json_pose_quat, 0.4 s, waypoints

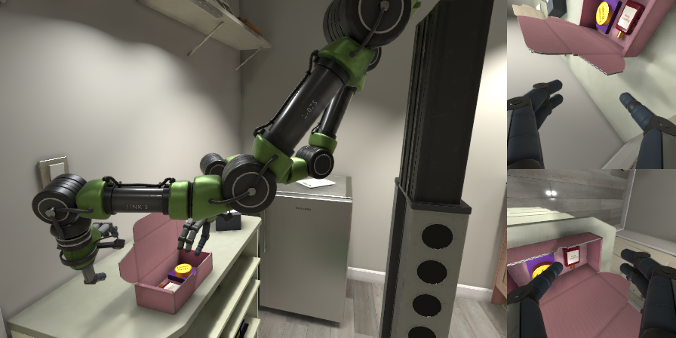R 492 189 142, 15 61 -78, -9 79 60, 84, tips 0 -51 145, 12 50 146, -12 50 147. L 647 335 178, 30 -74 -60, -18 58 -80, 84, tips 0 51 146, 12 -50 147, -12 -50 147. Base. Camera 106 833 540, 29 -93 -23, -95 -30 0
{"right": {"position": [0.492, 0.189, 0.142], "rotation": [0.088, -0.017, 0.943, 0.322], "gripper": 0.084, "thumb": [0.000, -0.051, 0.145], "index": [0.012, 0.050, 0.146], "middle": [-0.012, 0.050, 0.147]}, "left": {"position": [0.647, 0.335, 0.178], "rotation": [0.096, -0.149, 0.882, -0.436], "gripper": 0.084, "thumb": [0.000, 0.051, 0.146], "index": [0.012, -0.050, 0.147], "middle": [-0.012, -0.050, 0.147]}, "base": [0.000, 0.000, 0.000]}

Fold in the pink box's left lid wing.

{"right": {"position": [0.492, 0.189, 0.117], "middle": [-0.012, 0.051, 0.146]}, "left": {"position": [0.644, 0.331, 0.178], "rotation": [0.104, -0.136, 0.883, -0.438], "thumb": [0.000, 0.051, 0.145]}}
